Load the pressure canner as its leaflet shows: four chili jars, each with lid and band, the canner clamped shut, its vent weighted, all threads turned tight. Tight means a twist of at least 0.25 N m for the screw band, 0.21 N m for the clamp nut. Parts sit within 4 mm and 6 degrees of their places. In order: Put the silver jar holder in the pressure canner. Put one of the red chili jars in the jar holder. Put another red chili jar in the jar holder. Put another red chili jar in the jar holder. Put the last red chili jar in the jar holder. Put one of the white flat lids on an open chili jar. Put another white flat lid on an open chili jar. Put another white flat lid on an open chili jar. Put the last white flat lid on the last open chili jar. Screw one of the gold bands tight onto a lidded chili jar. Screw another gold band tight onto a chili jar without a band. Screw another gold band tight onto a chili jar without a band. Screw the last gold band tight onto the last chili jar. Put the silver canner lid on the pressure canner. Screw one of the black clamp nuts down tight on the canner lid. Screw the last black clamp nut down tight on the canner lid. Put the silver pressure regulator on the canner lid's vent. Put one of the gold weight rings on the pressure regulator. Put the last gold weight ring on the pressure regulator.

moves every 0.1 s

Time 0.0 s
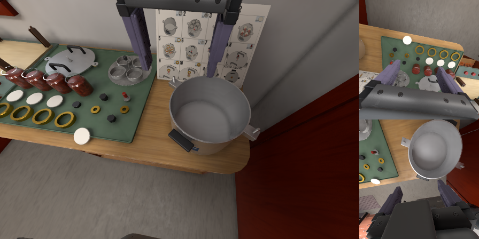C563 R500535293500600500599500485094e556499244 L385526299500600500401500515094e442491248 E509562

hold
R500499500 L500499500
R500496500e500496500 L500496500e500496500
R500492500e500492500 L500493500e500492500
R500489500e500488500 L500489500e500488500
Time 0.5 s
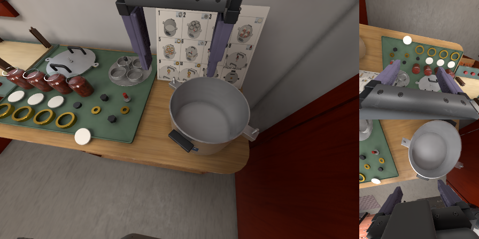C563 R500535293500600500599500485094e556499244 L385526299500600500401500515094e442491248 E509562

R500486500e500485500 L500486500e500485500
R500482500e500482500 L500482500e500481500
R500479500e500480500 L500479500e500480500
R500476500e501479500 L500476500e501480501
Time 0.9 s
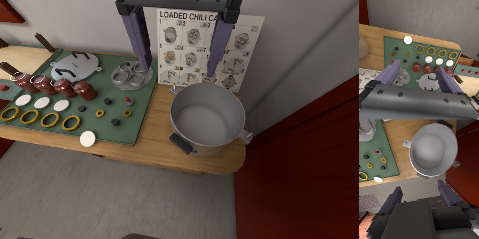C563 R500535292500600500599500485094e556499244 L385525298500600500401500515094e442491248 E509562

R500474500e501479500 L500474500e502480501
R500476500e501479500 L500476500e501480500
R500480500e500480500 L500479501e500480500
R500481500e500480500 L500481500e500480500
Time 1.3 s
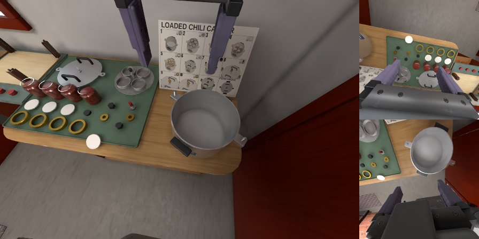C563 R500533292500600500599500485094e557499244 L385524299500600500401500515094e442491248 E509562

R500480500e500480500 L500480500e500480500
R500479500e500480500 L500479500e500480500
R500480500e500480500 L500480500e500480500
R500480500e500480500 L500480500e500480500
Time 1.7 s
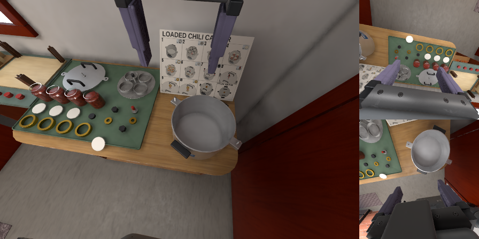C563 R500533292500600500599500485094e557499244 L385524299500600500401500515094e442491248 E509562

R500481500e499480500 L500481500e500480500
R500481500e499480500 L500481500e499480500
R500480500e500480500 L500480500e500480500
R500479500e500480500 L500480500e500480500
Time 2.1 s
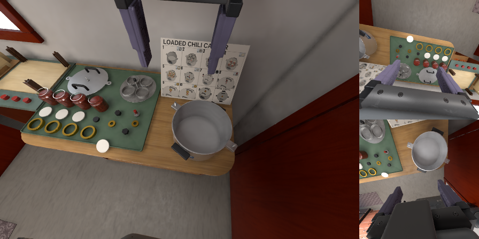C563 R500533292500600500599500485094e557499244 L385524299500600500401500515094e442491248 E509562

R500480500e500480500 L500481500e500480500
R500481500e499480500 L500481500e500480500
R500480500e500480500 L500479500e500480500
R500480500e500480500 L500479500e500480500
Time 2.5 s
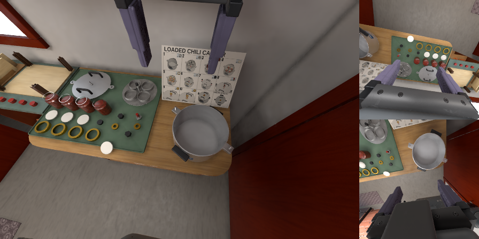C563 R500533292500600500599500485094e557497244 L385524299500600500401500515094e442490248 E509562

R500481501e500480500 L500481500e500480500
R500480500e500480500 L500480500e500480500
R500480500e500480500 L500480500e500480500
R500480500e500480500 L500480500e500480500
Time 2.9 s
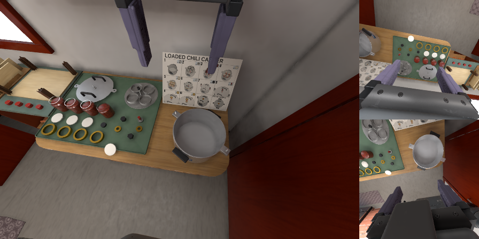C563 R500533292500600500599500485094e557499244 L385524299500600500401500515094e442491248 E509562

R500480500e500480500 L500480500e500480500
R500481500e500480500 L500481500e499480500
R500480500e500480500 L500480500e500480500
R500480500e500480500 L500480500e500480500
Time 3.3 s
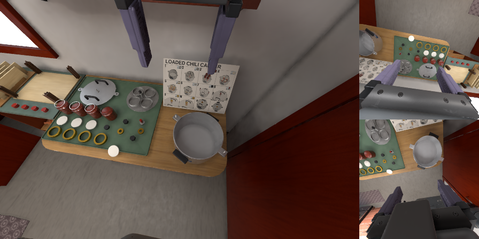C563 R500534292500600500599500485094e556497244 L385524299500600500401500515094e442490248 E509562

R500480500e500480500 L500480500e500480500
R500480500e500480500 L500480500e500480500
R500480500e500480500 L500480500e500480500
R500480500e500480500 L500481500e500480500
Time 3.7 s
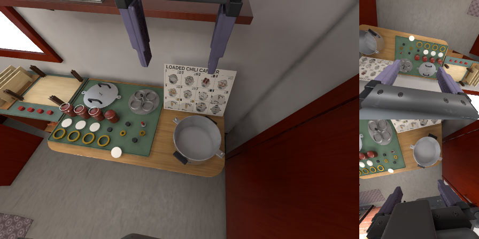C563 R500533292500600500599500485094e557499244 L385524299500600500401500515094e442491248 E509562

R500480500e500480500 L500480500e500480500
R500481500e500480500 L500481500e499480500
R500484500e499480501 L500484500e498479499
R500488500e498482501 L500488500e497481499
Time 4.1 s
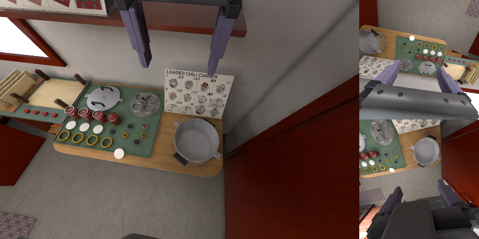C563 R500534292500600500599500485094e556497244 L385524299500600500401500515094e442490248 E509562

R500492500e499488500 L500491500e498487499
R500495500e500495500 L500495500e500495500
hold
L500499500
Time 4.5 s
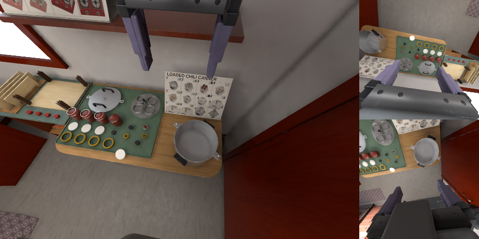C563 R500535293500600500599500485094e556499244 L385526299500600500401500515094e441491248 E509562

hold
hold
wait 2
L498500499
L496501499499499501500
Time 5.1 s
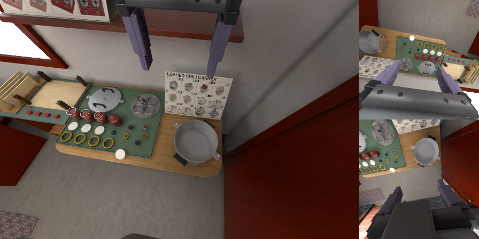C563 R500535293500600500599500485094e556499244 L384526298500600500401500515094e441491248 E509562

L495501498
L493501497498499501500
L490502496498498502500e500503508
L489503496497498502500e500504510
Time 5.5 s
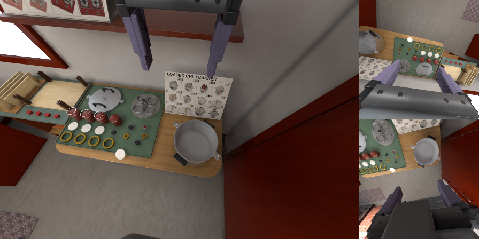C563 R500535293500600500599500485094e556499244 L380527297497600497401498512094e441492250 E509562

L488502495497498503500e500504509
L486502493496498503500e500505510
L484502492496497503500e499506511
L483502491495497504500e499507512
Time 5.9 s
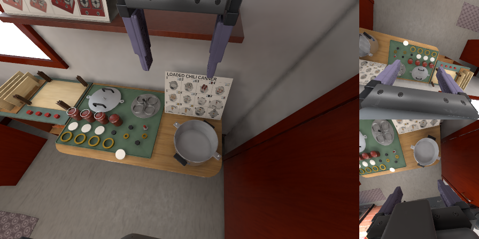C563 R500535293500600500599500485094e556499244 L374528294493599491401494509094e441494255 E509562

L482501489495497505500e500508513
L482500488494496505500e499509515
L482499487493496506500e499510515
L481498486493496506500e499510516
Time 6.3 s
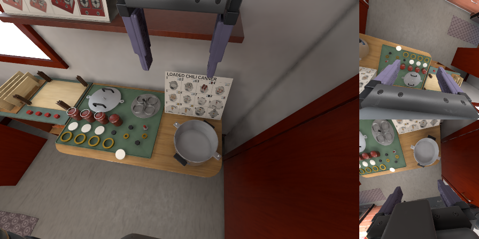C563 R500535293500600500599500485094e556499244 L367528289487598482401488505094e440498261 E509562

L482496484493496506500e498512517
L483494483492496507500e499513517
L484491482491496508500e499514518
L485488482490496508500e499515518
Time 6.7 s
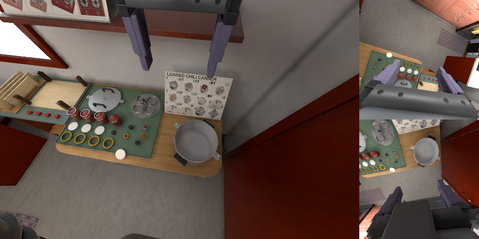C563 R500535293500600500599500485094e556499244 L358524280477592468403476500094e440504268 E509562

L487486482489496508500e499517518
L490484482488495509500e499519519
L493480482488495510500e500520519
L497477483488496510500e499521519
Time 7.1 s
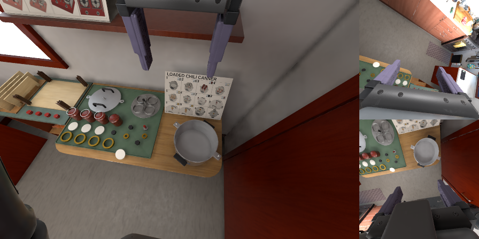C563 R500535293500600500599500485094e556499244 L354516272468581450407463499094e439511276 E509562

L501474486487496510500e499522519
L506471488486495511500e500524519
L511470491485495511500e500526518
L516468495484495511500e500527518
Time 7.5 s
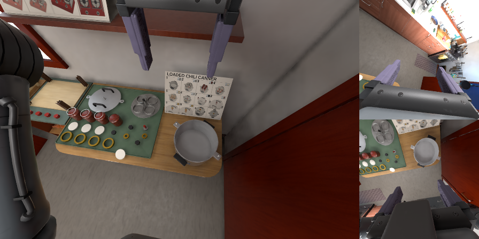C563 R500535293500600500599500485094e556499244 L357505268461565435413450502094e439522285 E509562

L522466499483495511500e500529517
L526469501482495510500e498531516
L526478497480493505500e490536517
L524486491478490498500e480541517
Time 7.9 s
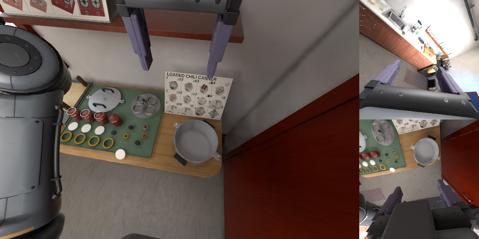C563 R500535293500600500599500485094e556499244 L369491267462536415419442511094e437536292 E509562

L527491491478488494500e474545515
L534494495479486493500e472548512
L541496502480485494500e471549508
L547499510481485495500e470549503
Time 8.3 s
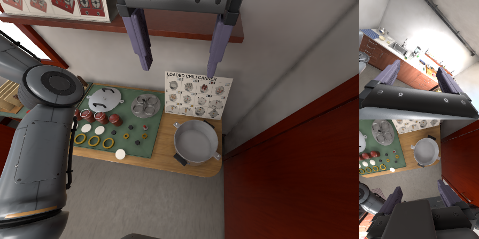C563 R500535293500600500599500485094e556499244 L386489267483509402412453511094e426556297 E509562

L553505517482485495500e470550499
L556512523483485497500e470550494
L555517527482484499500e472549491
L554523529480482501500e473549487
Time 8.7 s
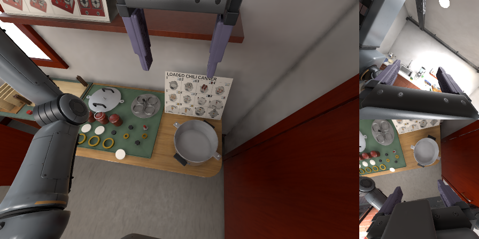C563 R500535293500600500599500485094e556499244 L410495278506481402409458503094e415578296 E509562

L554529530480482503500e472547483
L555537531482482505500e473544480
L556545531484481507500e475542475
L556555530485482508500e473540473
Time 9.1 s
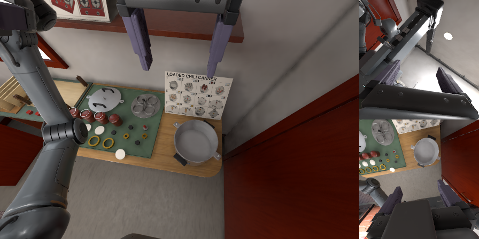C563 R500535293500600500599500485094e556499244 L432509290530459414413451493094e404598287 E509562

L555564526486483509500e473535470
L553573520488483511500e474531466
L550581513489484513500e473528465
L553590513489483518500e471520465
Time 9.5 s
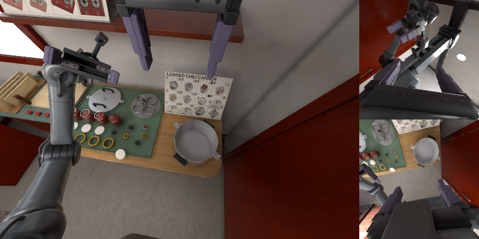C563 R500535293500600500599500485094e556499244 L458546300559451436427433484094e394613273 E509562

L556592526489478527500e469504472
L547589543489474534500e470488483
L531588553490472536500e473481489
L515590553489473538500e475478492
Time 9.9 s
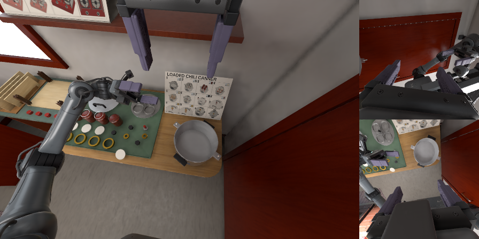C563 R500535293500600500599500485094e556499244 L476587319594481472475405480094e382611264 E509562

L506580544482479539500e480474499
L503552529475486534500e488472507
L502529519472488528500e492471509
L499521516472487525500e494471509
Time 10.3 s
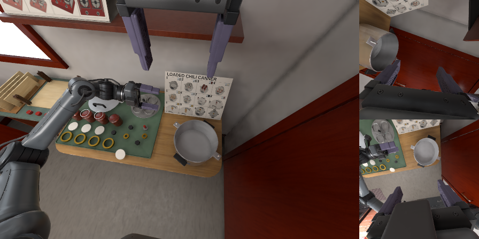C563 R500535293500600500599500485094e556499244 L478609330597522491524404517094e376600266 E509562

L494519516473485522500e495472509
L489519516474482521500e495474506
L487518514476481519500e496476506
L492516506478484517500e499476507
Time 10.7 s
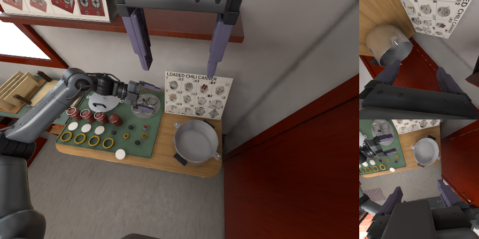C563 R500535293500600500599500485094e556499244 L473617337587549502539430560094e374588269 E509562

L501513494480489515500e503477510
L507510486483493514500e506479512
L506510483484494514500e507479512
L502510484485493515500e507477510
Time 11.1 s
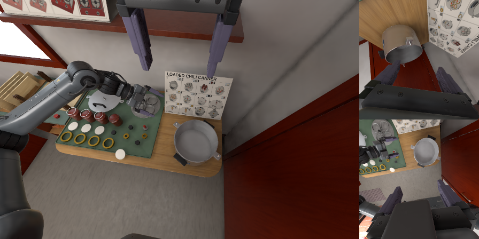C563 R500535293500600500599500485094e556499244 L475622331574567496542457580094e376579274 E509562

L498509486487492515500e506475509
L494510487488491514500e504477507
L491509489490490514500e504478504
L488508490491490515500e504478505
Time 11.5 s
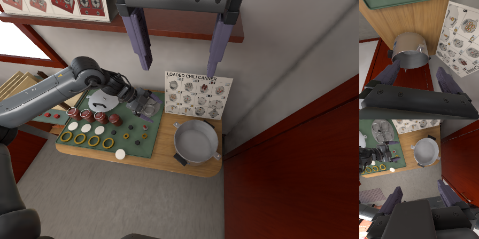C563 R500535293500600500599500485094e556498244 L472626325559580493536481591094e378568276 E509562

L485507492491489515500e504476504
L483506494493488514500e505477502
L481506494494488513500e503480500
L480504495495488513500e504480500
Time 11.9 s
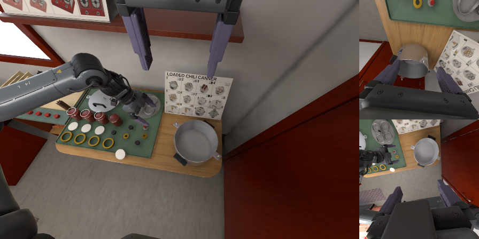C563 R500535293500600500599500485094e556498244 L464629323542590493521498598094e380559277 E509562

L479503496496488513500e503480499
L478502497497488512500e503480498
L478501497497487511500e502481497
L478500497498488510500e502484497
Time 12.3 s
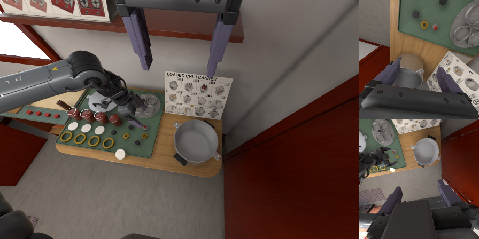C563 R500535293500600500599500485094e556499244 L454630321527596495501504600094e381550276 E509562

L479500498498489510500e501486497
L479499499499489509500e501486496
L480498499499489508500e500486495
L481498498500490508500e502487496
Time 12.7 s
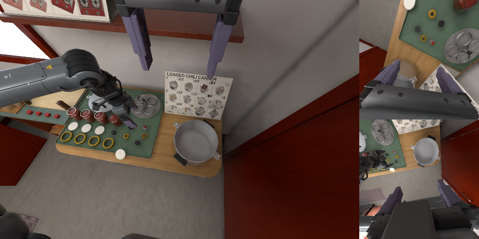C563 R500535293500600500599500485094e556499244 L445629320515599497483505598094e381544274 E509562

L482498499500491507500e503488497
L483498499500491506500e502490497
L485497499500492506500e501491497
L487498498500493505500e501492497
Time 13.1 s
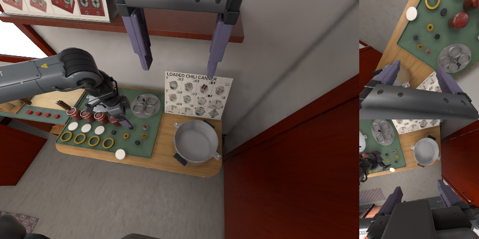C563 R500535293500600500599500485094e556499244 L438628320506600499470503595094e382540272 E509562

L489498499501494504500e500493497
L490498499501495503500e500494497
L492498499500496503500
L494498500500497502500
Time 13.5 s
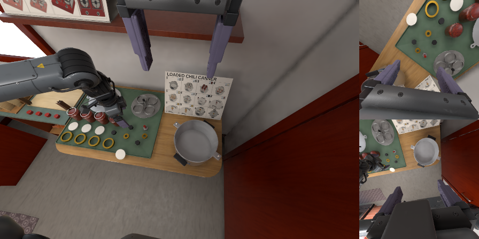C563 R500535293500600500599500485094e556499244 L434627319501600500463500593094e381537271 E509562

L496499500500498501500
L497500500500499501500
hold
hold
hold
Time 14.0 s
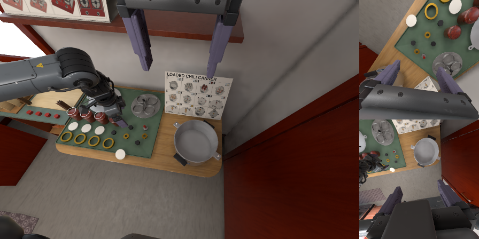C563 R500535293500600500599500485094e556499244 L433627319500600500462500592094e381537271 E509562

B503505493
B508515477
B514525461
B517530454
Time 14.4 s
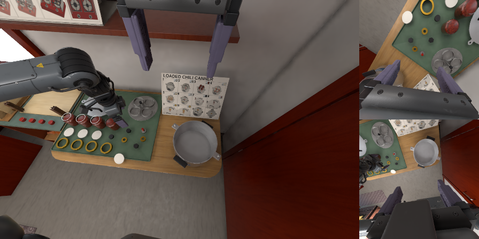C563 R500535293500600500599500485094e556499244 L433627319500600500462500593094e381537271 E509562

B516528458
B510518472
hold
hold
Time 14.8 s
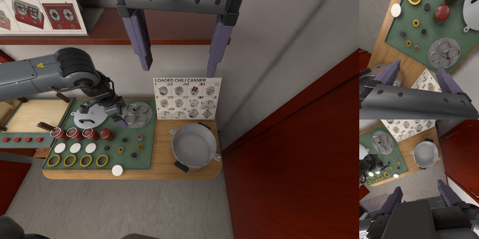C563 R500535293500600500599500485094e556499244 L433627319500600500462500593094e382537271 E509562

hold
hold
hold
E501500
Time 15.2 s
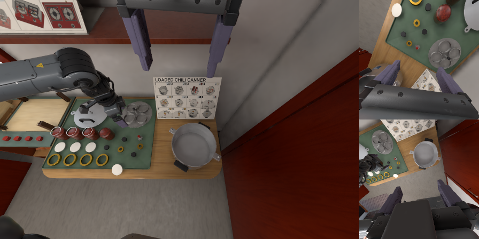C563 R500535293500600500599500485094e556499244 L433627319500600500462500593094e381537271 E509562

E514500
E541501
E575501
E602502
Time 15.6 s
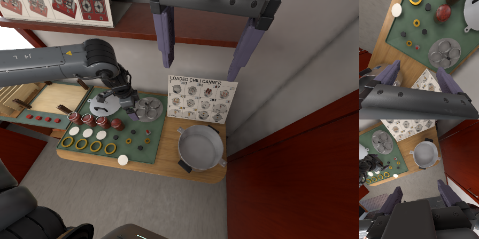C563 R512535292500600500594500465094e557499232 L452627331500600500481500598094e391537295 E521563

E612502
E603502
E577501
hold
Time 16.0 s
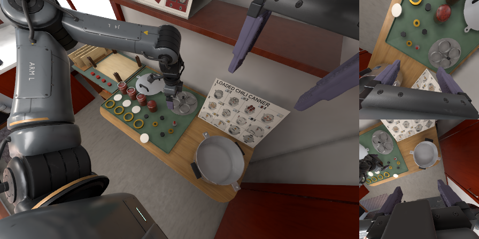C563 R533535283500600500573500432094e552498211 L493627343500600500521500598094e423537332 E543563

hold
hold
hold
hold
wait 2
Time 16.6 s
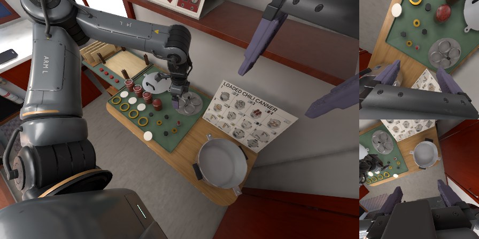C563 R536535281500600500569500427094e550498208 L500627343500600500527500596094e429537337 E547563

R506493502502503500500 L502508502500500500460
R514486503504507500500e498496494 L506518504500500500460
R523477504506511499500e497494490 L510529507500500500460
R528470504508513499500e501495490 L512538510e519520508
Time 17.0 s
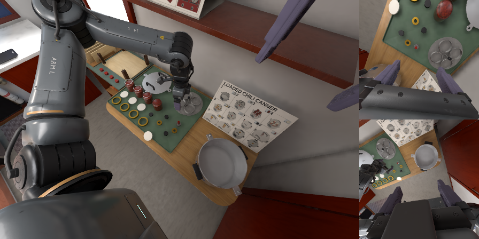C563 R542529282501600505561504421094e550497206 L502635345500600500527500596090e434540338 E547563

R530468502509514499500 L515545513500500500460e522528509
R529470501509514499500 L518547517500500500468e524532508
R523476500507511500500 L519541527e526530505
R515483499505507500500 L519532537e527526502
